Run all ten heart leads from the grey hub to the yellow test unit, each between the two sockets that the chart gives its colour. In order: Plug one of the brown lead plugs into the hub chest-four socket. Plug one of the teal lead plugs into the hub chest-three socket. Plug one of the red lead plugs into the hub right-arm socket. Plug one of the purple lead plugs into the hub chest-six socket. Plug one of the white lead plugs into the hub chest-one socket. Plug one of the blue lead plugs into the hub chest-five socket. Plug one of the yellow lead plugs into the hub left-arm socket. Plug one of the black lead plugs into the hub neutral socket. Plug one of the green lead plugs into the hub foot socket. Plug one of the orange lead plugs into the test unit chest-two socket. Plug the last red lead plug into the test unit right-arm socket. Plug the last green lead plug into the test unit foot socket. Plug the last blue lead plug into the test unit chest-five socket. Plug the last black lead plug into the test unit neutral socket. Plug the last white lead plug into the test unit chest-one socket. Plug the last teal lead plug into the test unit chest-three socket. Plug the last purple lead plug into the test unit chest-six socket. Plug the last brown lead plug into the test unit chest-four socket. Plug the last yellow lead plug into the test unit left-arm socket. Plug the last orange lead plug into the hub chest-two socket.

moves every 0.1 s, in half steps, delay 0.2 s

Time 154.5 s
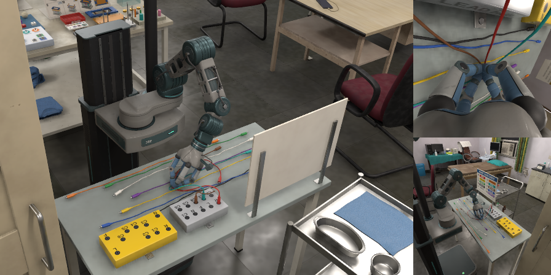C537 R485819598454581464411459522000t500491657i509500657m500509658r492500658e503710659

R499442498t500485500i515500500m500515500r485500499
R496446495
R497472499501502502500m500510502
R500494500
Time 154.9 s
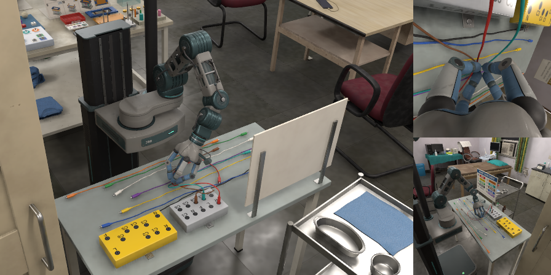C537 R484810597454581464411459521017t500481656i517500656m500517656r483500656e499705661

hold
hold
hold
hold
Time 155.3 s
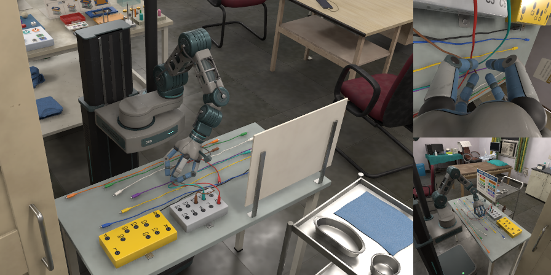C537 R484808597453581464412458522029t500476657i524500657m500524657r476500657e498704663

hold
hold
hold
hold
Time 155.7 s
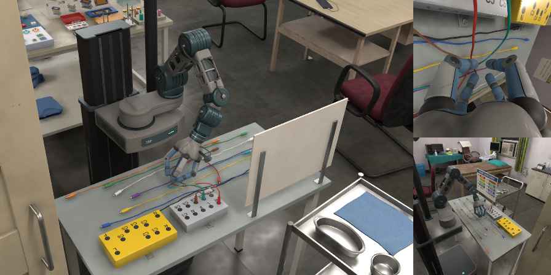C537 R484808597453581464412458522029t500476657i524500657m500524657r476500657e499704662

R491472499491496499500
R475448497482494498500
R440444493478494504500
R409462486477498513500
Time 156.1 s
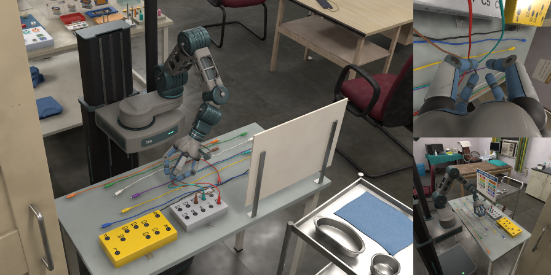C537 R483804596454579460411459522029t500476657i524500657m500524657r476500657e497703664

R393494479485502521500e483510483
R396522480495506526500
R421536485500506522500
R453540490503504514500
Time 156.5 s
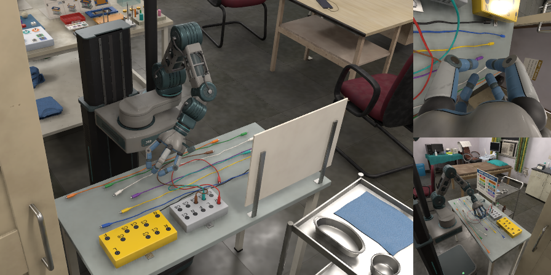C537 R464799593447569451415454527029t500476657i524500657m500524658r476500657e491700668

R478528498503502507500
R489512500
hold
hold
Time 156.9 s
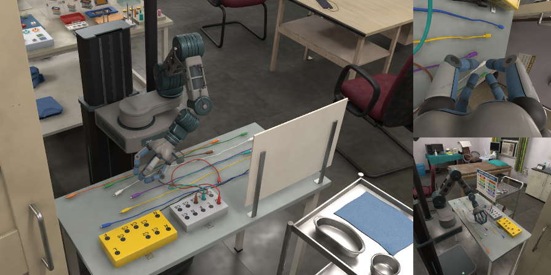C537 R455805592440565453421446528029t500476657i524500657m500524658r476500657e493706658

R500502500
hold
hold
hold
R492508486
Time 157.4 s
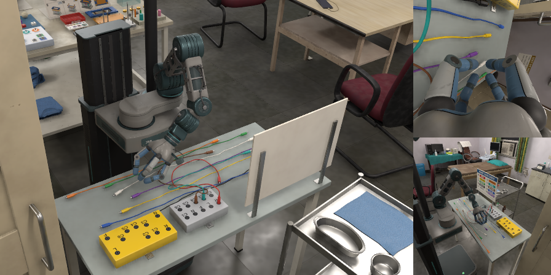C537 R455806592439564453421446528029t500476657i524500657m500524658r476500657e493706657

R485518473501502502500
R477532464
R479542461
R483542472499500498500
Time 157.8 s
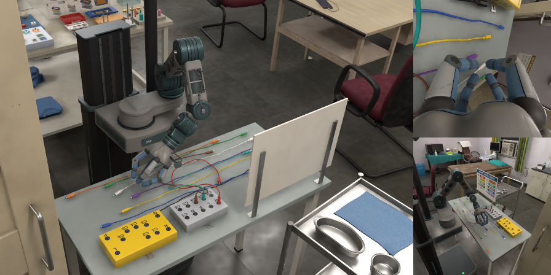C537 R453808588439564454421445529029t500476657i524500657m500524658r476500657e493708654

R492536486
R498522494
R499512498t500504500i495500500m500495500r504500500
R500508500
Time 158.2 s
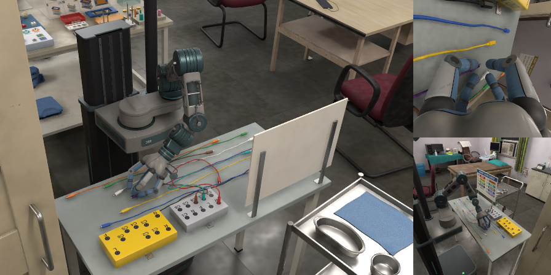C537 R450816583439564454421446529029t500476657i524500657m500524658r476500657e493713644

Rt500504500i495500500m500495500r504500500
R500504500t500504500i495500500m500495500r504500500
R500504500t500504500r504500500
R498504501t500502499i496500498m500495498r504500498
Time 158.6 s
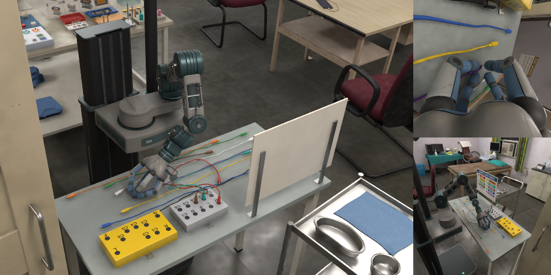C537 R450818583439564454421446529020t500480657i519500657m500519658r480500657e494715643

R500504500t500503499i495500498m500495498r505500498
R500506500r505500498
Rm500497499
hold
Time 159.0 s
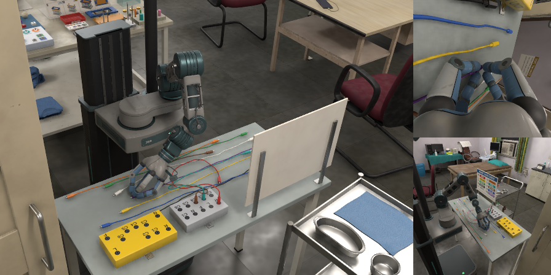C537 R450818583439564454421446529012t500483657i514500656m500514656r483500657e494715643

hold
R498500501
R498496501
R500488500
R500480500
R500470500498500501500
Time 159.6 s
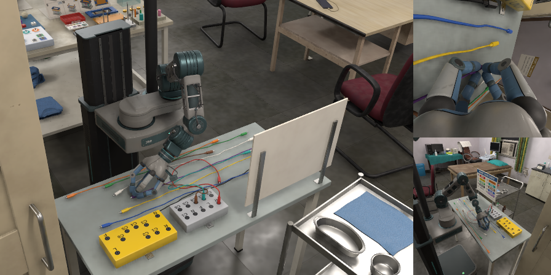C537 R450818583439564454421446529010t500483657i513500656m500512656r483500657e494715643

R500466500
R499476498t500501500i499500500
Rt500499500i501500500m500501500r499500500
R500500500t500501500i499500500m500499500r501500500
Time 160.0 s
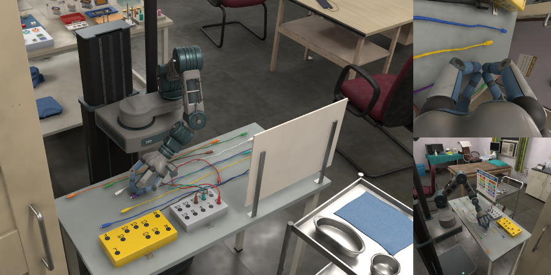C537 R450812583439564453421446529008t500485656i513500656m500512656r486500656e493711646

Rt500499501i503500502m500504502r498500502
hold
R503488507t500491501i511500501m500511501r490500501
R510464520498498501500
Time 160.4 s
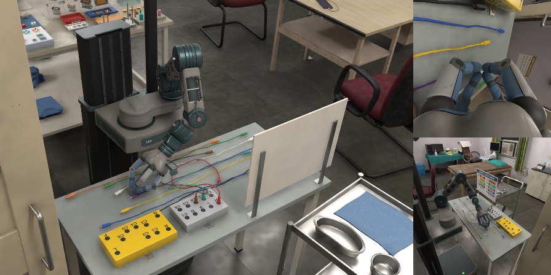C537 R450811583439564453421446529009t500485657i513500656m500513656r486500656e493711647

R519460533r493500500
R525478542502500499500e502482549
R523496536e505492535
R510500522e503498518
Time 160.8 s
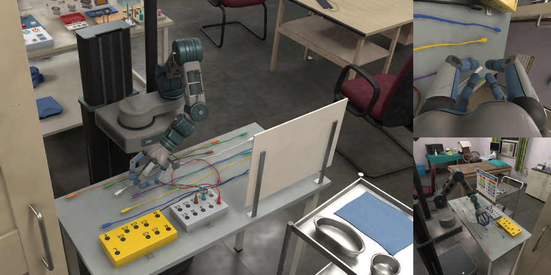C537 R452806587439563452421446529027t500476658i523500657m500523657r477500657e492707653

R505500507
hold
hold
hold
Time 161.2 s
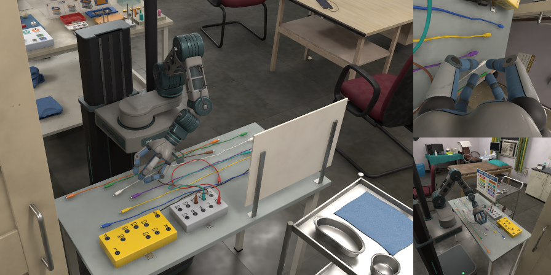C537 R455805592439564453421446529029t500476658i524500657m500524657r476500657e493706658

R491510488
R484520474502502499500
R479534461
R477542457500502500500
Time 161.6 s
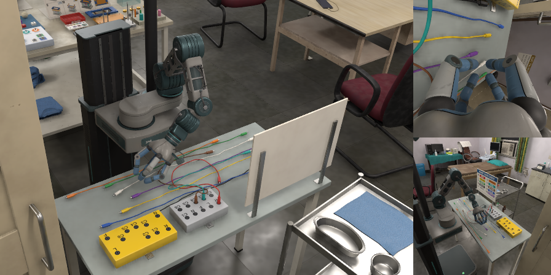C537 R455806592439564453421446528029t500476658i524500657m500524657r476500657e493707657

R484542470
R492536484
R498524494
R499514498499500498500t500506500i495500500m500495500r505500500
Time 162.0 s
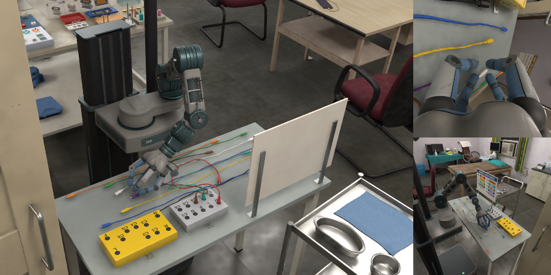C537 R450814584438565455422445530029t500476658i524500657m500524657r476500657e493713646

R500506500
R500504500t500506500i495500500m500495500r505500500
R500506500t500504500i495500500m500495500r505500500
R500506500t500503499i496500499m500496499r504500499
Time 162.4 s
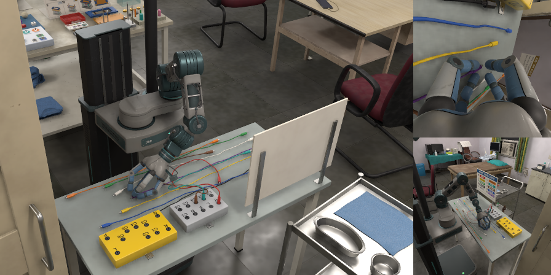C537 R450818583439565455421446530021t500480658i521500657m500521657r479500657e494715643

R500506500t500504498i496500498m500496498r505500498
R500506500
R500506500
R500508500500500500500
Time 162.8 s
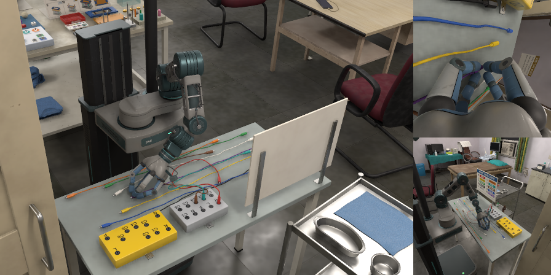C537 R450818583439565455421446530014t500483658i516500657m500516657r482500657e494715643

hold
hold
R500502500
R500498500
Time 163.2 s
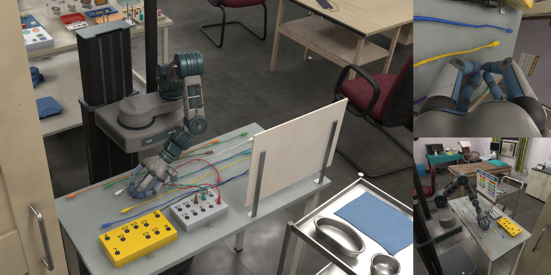C537 R450818583438564454421446530012t500483657i515500656m500515656r483500657e494716642

R498490501
R498482501
R500470500
R500466500
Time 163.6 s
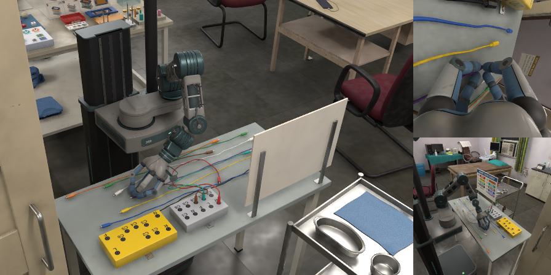C537 R450818583439565455421446530012t500483657i515500656m500515656r482500657e494715643

R500476500
hold
hold
hold
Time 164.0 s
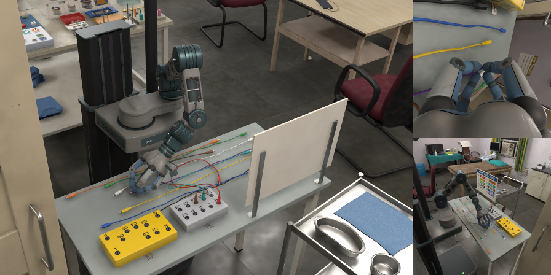C537 R450812584439565455421446530012t500483657i515500656m500515656r482500657e492711646

R503474492502490499500
R508450486506480498500
R514440475507464495500
R521444464509454495500
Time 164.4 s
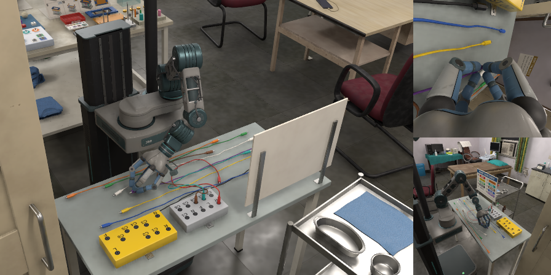C537 R450810583440565454420446527012t500483657i515500656m500515656r482500657e492709648

R527452458507448495500e451462557
R530460454505444496500m500499500
R531468452501444497500i499500500
R531476447497444499500t500499501i502500501m500502501r499500501
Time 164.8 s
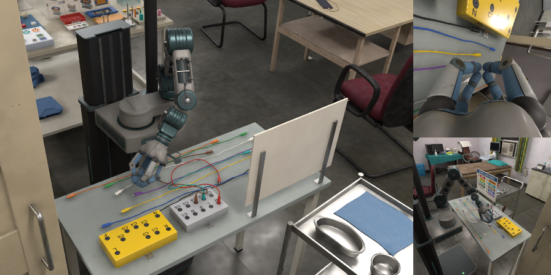C537 R455799576458569442415448500010t500486656i515500656m500515656r485500656e483700659

R537488445494444500500t500501500i499500500m500499500r501500500e475494486
R539498446491446499500t500501500e478500466
R545524444491450499500t500498501i503500501m500503501r498500501e479512440
R545548450491458499500i501500502m500502502e478526421
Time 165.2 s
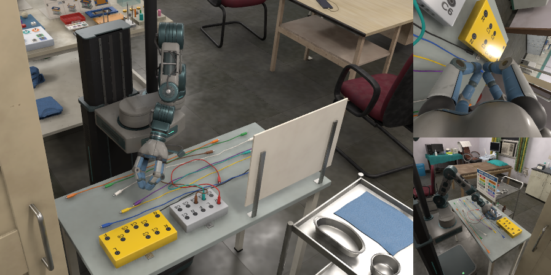C537 R462793565484569429422447467010t500486657i515500656m500515656r485500656e477697661

R533564474492474497500i501500502e477534430
R516564498r499500501
R505546509
R502528506
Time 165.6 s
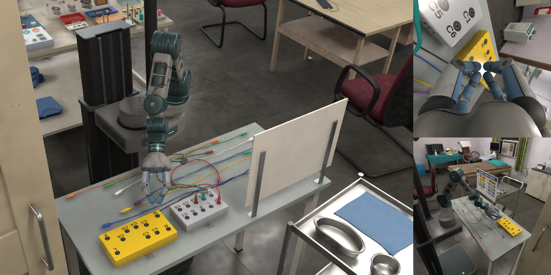C537 R471801555505565424434445449013t500484657i516500657m500516657r484500657e473701648

hold
R500504500
hold
R500498500
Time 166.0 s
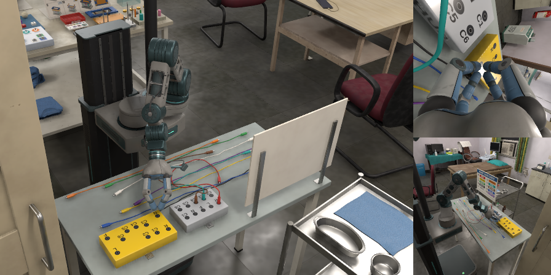C537 R472808556506564423434445449013t500484657i516500658m500516658r484500658e471705644

R498486501503508492500
R494472502507518484500
R488464502508530477500
R479462506511538472500
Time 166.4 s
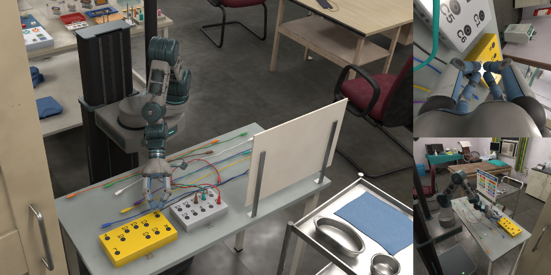C537 R472806556506565424430448451013t500484657i516500658m500516658r484500658e471704644

R471468509510542470500
R465478509511544472500
R462488508511546474500
R462494508512546476500
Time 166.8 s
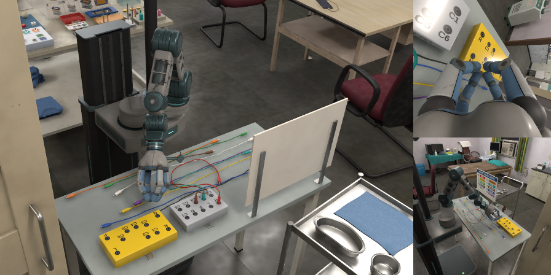C537 R467799558499569428410467470013t500484657i516500658m500516658r484500658e474698650

R463500510513546478500
R463504510513546478500
R462506508514548480500
R464508507514548482500
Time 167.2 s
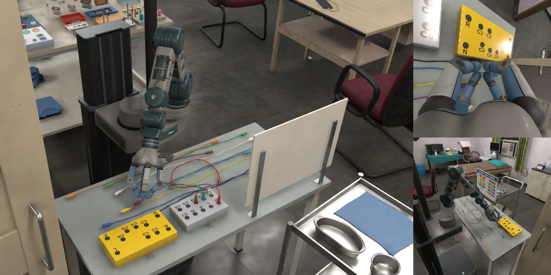C537 R459798560489576436401485500013t500484657i516500658m500516658r484500658e476696650

R464512507512548482500
R464516507513548484500
R462520508514550486500
R464526507513548489500
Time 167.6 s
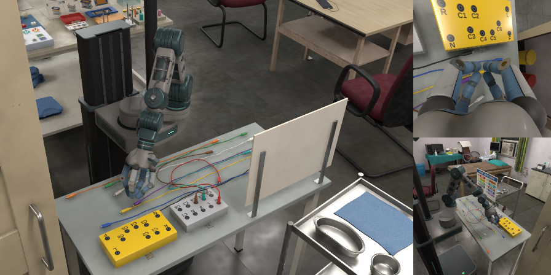C537 R451801563480584450406497533013t500484657i516500658m500516658r484500658e476696647

R471532507510538492500
R477532507507524495500
R486522503504512499500
hold
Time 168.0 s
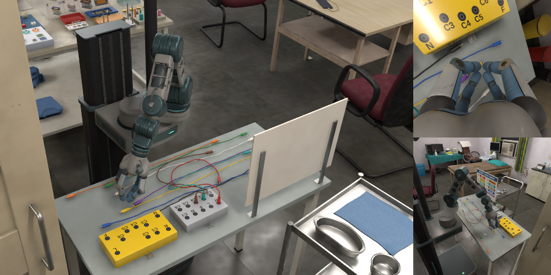C537 R444807565473589464420501560013t500484657i516500658m500516658r484500658e476698639

hold
hold
R500526500e496516491
R500550500
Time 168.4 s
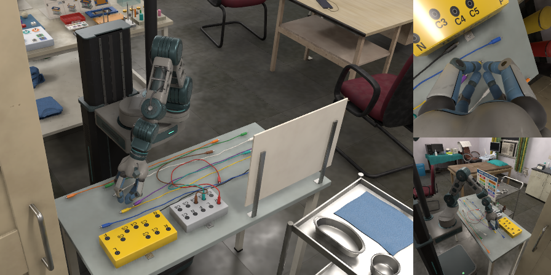C537 R443808565473590466422500563013t500484657i516500658m500516658r484500658e475699636

R500552500
R504536499
R515518490
R527506481
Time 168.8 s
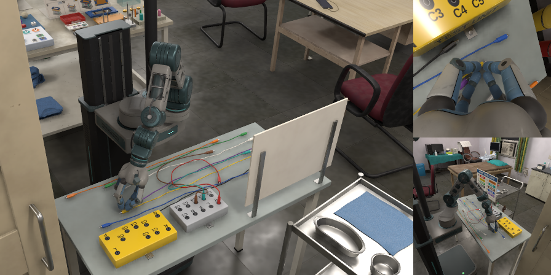C537 R442817565472590466422500563013t500484657i516500658m500516658r484500658e474703632

R533502474
R531498475t500494500i506500500m500506500r494500500
R518486485t500490500i508500500m500508500r490500500
R504472499t500492500
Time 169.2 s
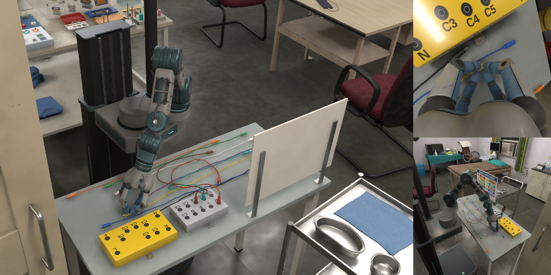C537 R448819561473590466422500563013t500484658i516500658m500516658r484500657e476705629

R492456518t500497500r496500500
R490448530
R493464522
R497486510
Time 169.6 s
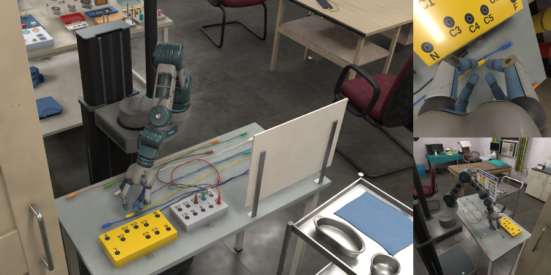C537 R448812562472590466422500563029t500475658i523500658m500524658r476500657e477702632

hold
hold
hold
hold
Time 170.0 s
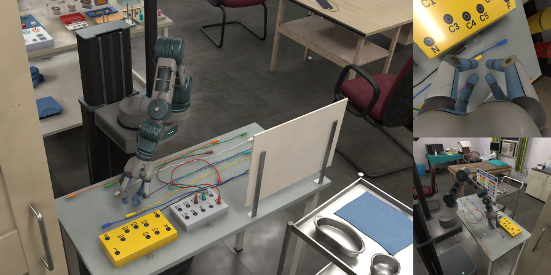C537 R448808564473590466422500563029t500476657i524500658m500524658r476500657e477700637

hold
hold
hold
hold
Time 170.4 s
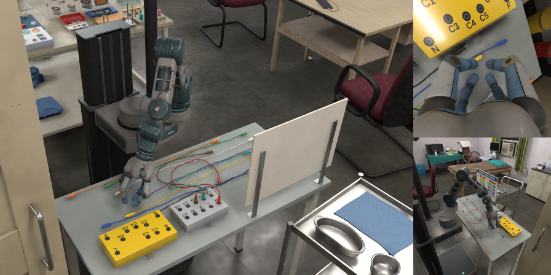C537 R448808564473590466422500563029t500476657i524500658m500524658r476500657e477700637

hold
hold
hold
hold
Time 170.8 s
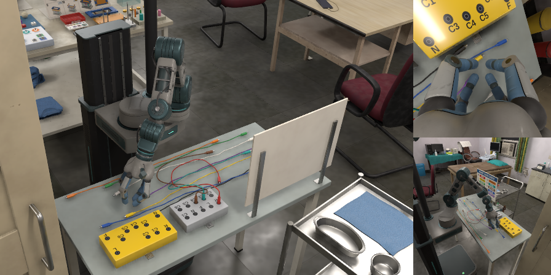C537 R448808564473590466422500563029t500476658i524500658m500524658r476500657e477700637

hold
R497498497t500505500i494500500m500495500r505500500
R493494492m500494500
R490498491t500505500i494500500m500494500r505500500
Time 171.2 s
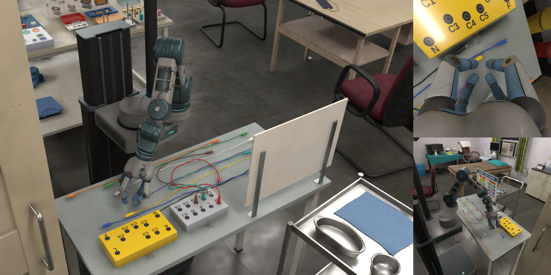C537 R448808564473590466422500563029t500476658i524500658m500524658r476500657e477700637

R490504491t500505500i496500500m500495500r505500500
Rt500503499i494500498m500495498r505500498
Rt500509496i486500493m500486493r514500494
Rt500501500i500500499m500499500r501500500
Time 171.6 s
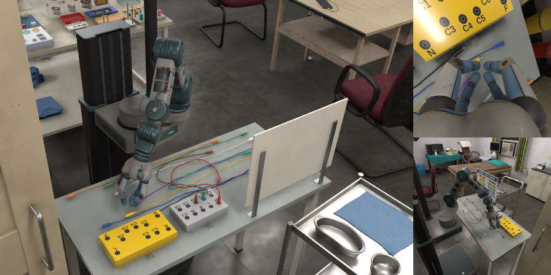C537 R446808562473590466422500563015t500483658i517500658m500517658r482500657e476700635

Ri504500502m500503502r498500502
hold
R500514500
R500540500
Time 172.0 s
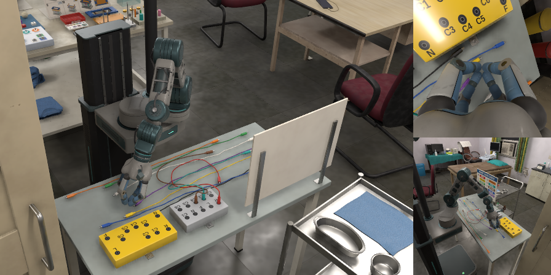C537 R446808562473590466422500563010t500485657i515500657m500514657r485500657e476700635

R500552500
R500544500
R493526505
R480512516
